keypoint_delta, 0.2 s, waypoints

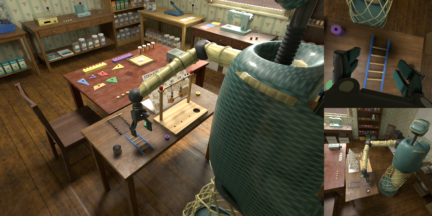R -121 878 880, 12 94 -32, -81 -9 -58, 95. Base. Camera 977, 0 62 79, 100 0 0

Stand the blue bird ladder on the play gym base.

R474516491523486509533502494 B500500500
